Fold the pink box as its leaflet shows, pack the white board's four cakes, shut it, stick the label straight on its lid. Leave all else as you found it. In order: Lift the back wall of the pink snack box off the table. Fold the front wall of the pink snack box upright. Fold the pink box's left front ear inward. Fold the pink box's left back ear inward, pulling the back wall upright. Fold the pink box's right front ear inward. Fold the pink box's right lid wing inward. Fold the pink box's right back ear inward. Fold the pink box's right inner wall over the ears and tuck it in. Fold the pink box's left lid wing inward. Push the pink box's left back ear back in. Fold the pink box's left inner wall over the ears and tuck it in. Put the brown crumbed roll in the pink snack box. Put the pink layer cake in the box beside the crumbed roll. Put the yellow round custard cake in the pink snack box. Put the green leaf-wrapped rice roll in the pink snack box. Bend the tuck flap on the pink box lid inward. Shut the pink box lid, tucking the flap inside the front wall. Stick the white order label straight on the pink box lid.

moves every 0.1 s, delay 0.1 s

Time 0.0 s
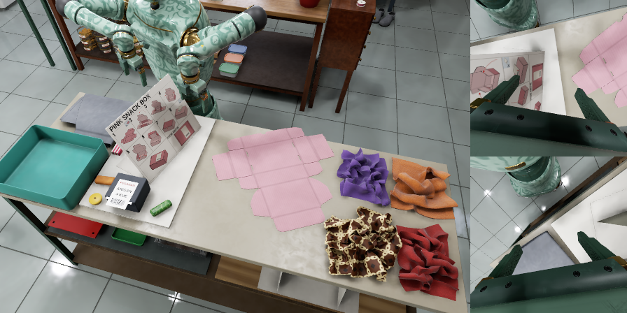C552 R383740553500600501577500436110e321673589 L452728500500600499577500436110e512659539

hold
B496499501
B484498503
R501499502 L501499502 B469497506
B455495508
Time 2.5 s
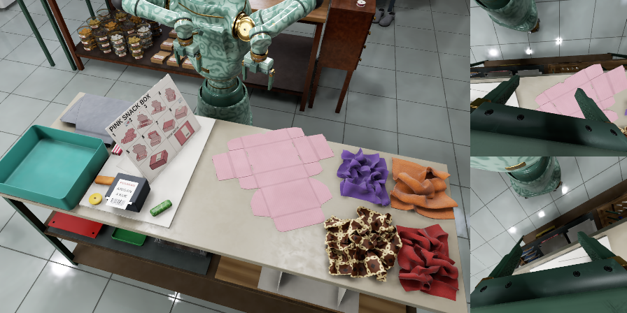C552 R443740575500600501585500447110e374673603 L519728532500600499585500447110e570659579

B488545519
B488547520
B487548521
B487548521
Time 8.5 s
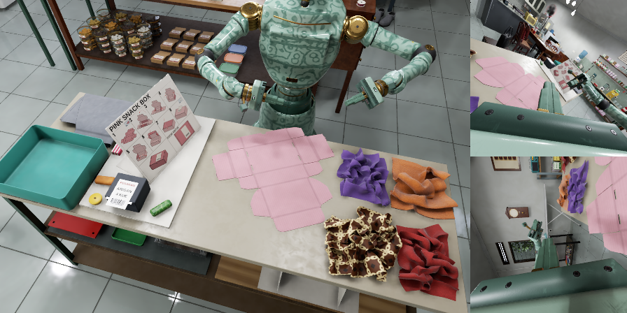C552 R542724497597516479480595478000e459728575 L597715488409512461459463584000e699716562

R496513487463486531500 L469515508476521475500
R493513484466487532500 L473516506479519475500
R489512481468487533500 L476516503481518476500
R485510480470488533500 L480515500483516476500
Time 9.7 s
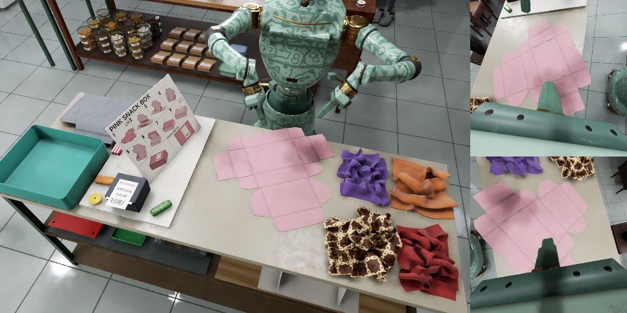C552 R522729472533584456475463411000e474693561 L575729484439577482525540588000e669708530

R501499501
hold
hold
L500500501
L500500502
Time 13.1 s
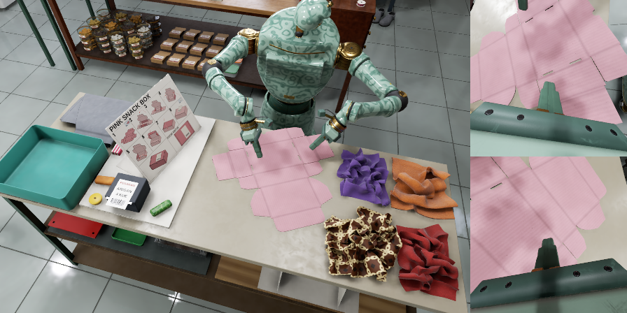C552 R520766461532584457475463410000e469725550 L573765474440578482526540588000e666742519

hold
R498513499 L497511499
R497523499 L495519500
R497526500 L495522501
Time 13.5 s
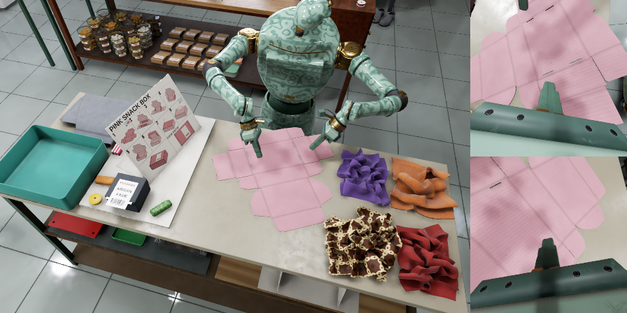C552 R520767462532584456475463411000e469726550 L572766474440577481525541588000e666743520

R497523500 L496519501
R498519501 L498516501
R499515501 L499512501
R500507501 L500506501
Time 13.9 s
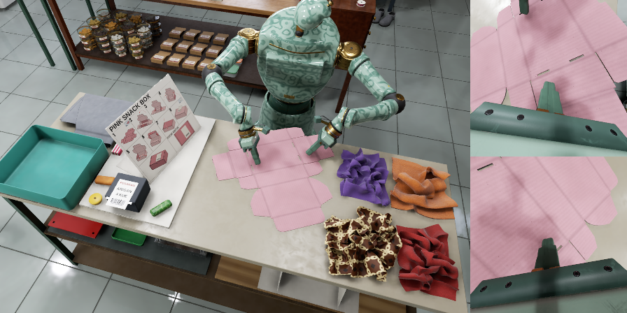C552 R518777461532584456475463411000e468732550 L571775474440577481525541588000e665747520

L500504501
R500505500 L500504501501500500500
hold
hold
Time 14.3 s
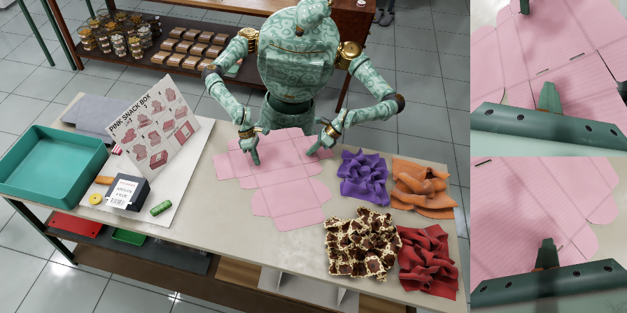C552 R518778461532584455475462411000e468732551 L571775474439577480525542587000e665748520

R499505512
R498505524 L500504502
R498506535 L500504505
R499507539 L500504507
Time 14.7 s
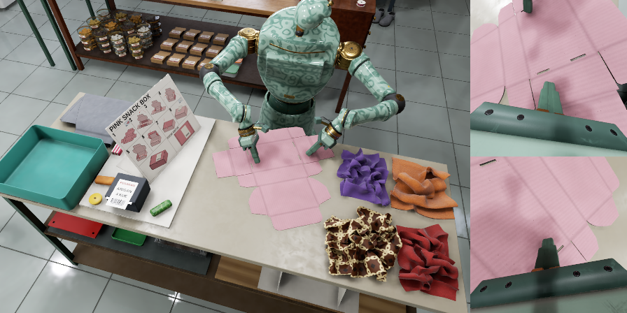C552 R518777467532583454475461412000e462732555 L571775475439577481525542587000e666748521

R501507542 L501504509
R503508542 L502504510
R506508542 L502505510
R507508542 L501505511
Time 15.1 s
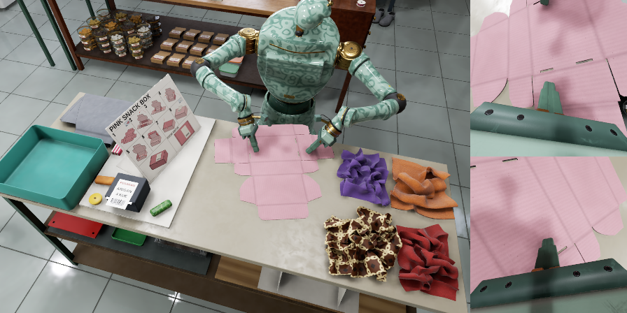C552 R518777481532583453475460412000e454731562 L571775478439577480525542587000e667748521

R507507542 L499504511
R507507541 L498504510
R507507536 L497504509
R506506530504499500500 L497502507
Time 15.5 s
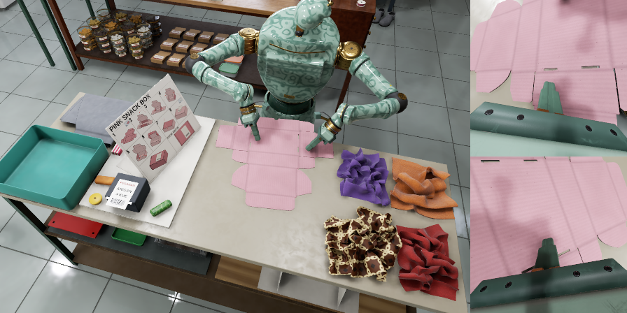C552 R520777497531583454475460412000e448731569 L571775481439577480525542587000e669748522

R506500520505499500500 L499496504503500500500
R508494511507500501500 L502489500506500500500
R517492506514501503500 L511483493514501501500
R526493506522502505500 L520481489522501502500
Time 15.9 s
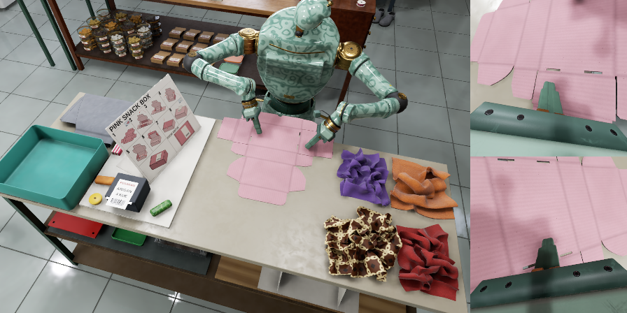C552 R522776505531585458475465410000e447730571 L571774483439578484525538589000e668747522

R532497507527502507500 L525482487527502503500
R531498508526502507500 L524483487527502504500
R520498506517502505500 L516488492517501503500
R507499503 L505496498506500501500
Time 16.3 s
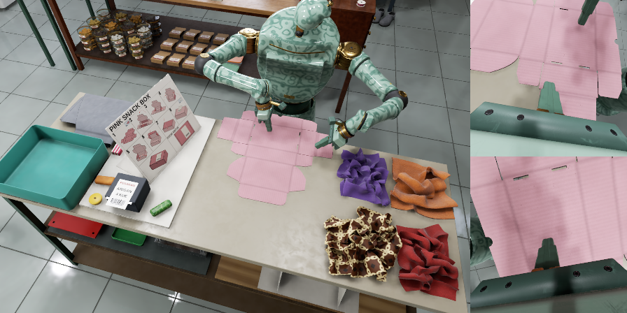C552 R534775508522597490474496404000e463721555 L581766478436576513527506596000e665742519

hold
hold
R501500500
L501500501
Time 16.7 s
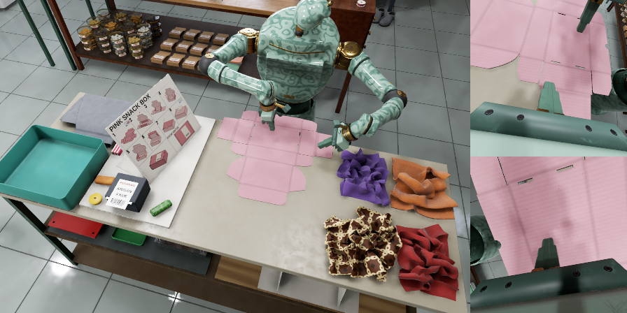C552 R536774508520598495473500404000e466720553 L582765477435574518527500596000e665742519

R499500500500499500540 L501500497
R498501499500498500540 L501501490500499501500
R498505498500497500540 L501502484501499502500
R498510499500498500540 L502503482501499503500
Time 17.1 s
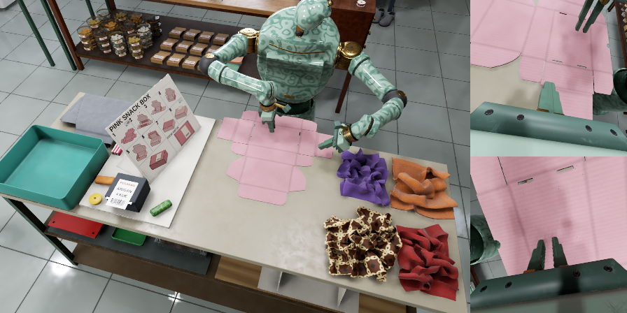C552 R536775508520598495474500403031e466720553 L582765475435574517526501596000e664742518

R499513500499499500540 L502503483
R500512501497500500526 L502504485500498502500
R500508501493500502500 L499506488500498502500
R500509501488500504500 L497511492
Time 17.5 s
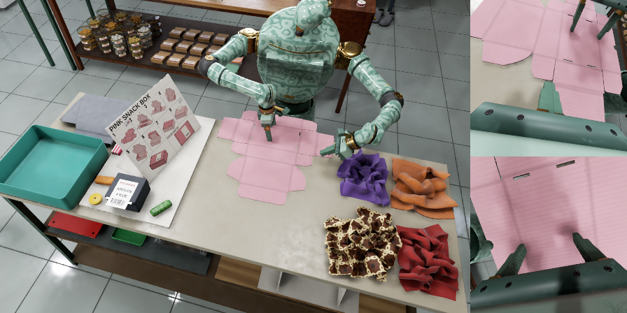C552 R535778507520598494476498403095e465722553 L583766468432571517525500597000e660742516

R500508501486500505500 L495514496500500501500
R500508501486500504500 L492514498500500501500
R500509501489500503500 L486511499
R500510500494500502500 L477507503
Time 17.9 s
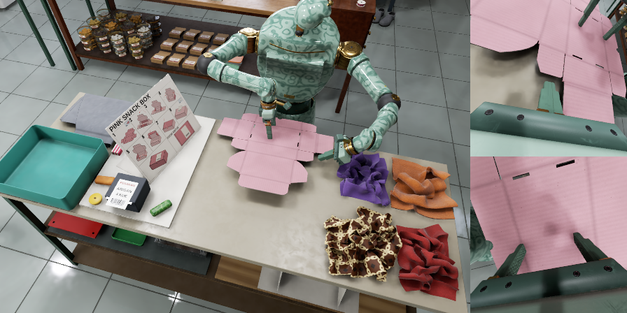C552 R536777508514595473477476406095e463720555 L580772466430570517524500597000e656745515

R500510500498500501500 L474495507
L478480510500500499500
L479470513499500495500
L477469515497500490500
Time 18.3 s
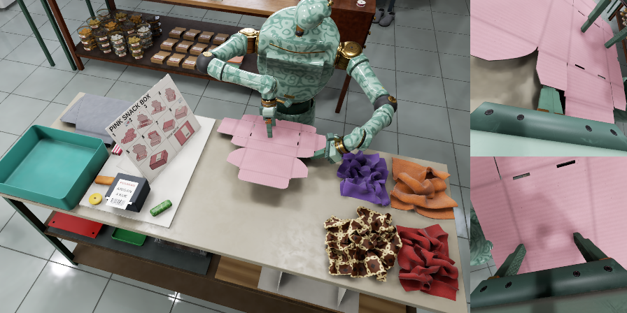C552 R536777508513595470477473406095e463720556 L571768469431571517524500597000e653743514

L472474514497500487500
L466484512497500485500
L468494508497500487500
L477500505498500492500
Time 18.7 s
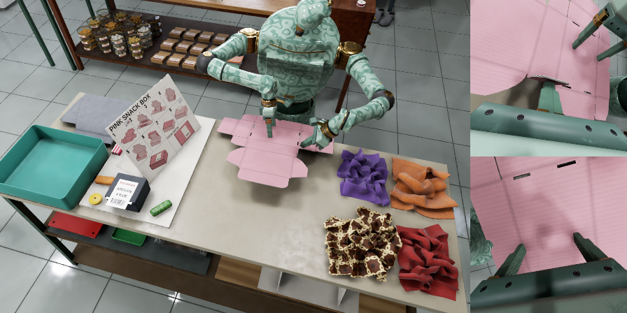C552 R536777508513594470477473406095e463720556 L560759474444582514524500597000e644734510

L494501501499500498500
L513497497501500504500
L530498492502500509500
L541503487503500514500
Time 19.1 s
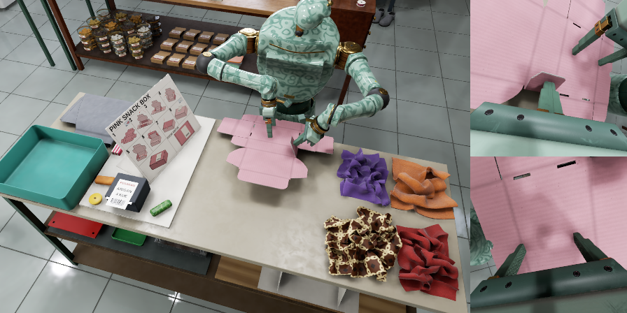C552 R536777508513594470477474406095e463720555 L559758475447584513524500597000e645733510

L539511478504500517500
L529518467505500518500
L515522461505500517500
L505522460504500515500
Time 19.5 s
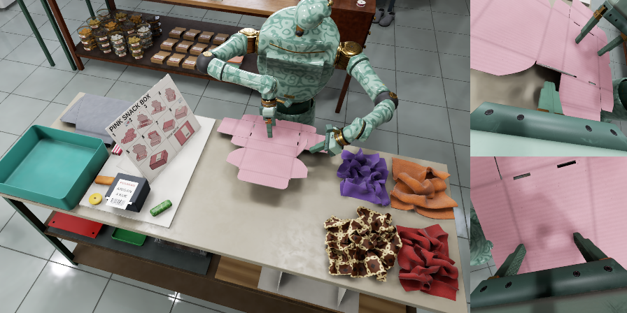C552 R536777508513594470477473406095e463720556 L572762466430570517524501597000e652740513

L494520466503500513500
L477515480502500509500
L462510493
R500511499501500500500 L455506500500500501500
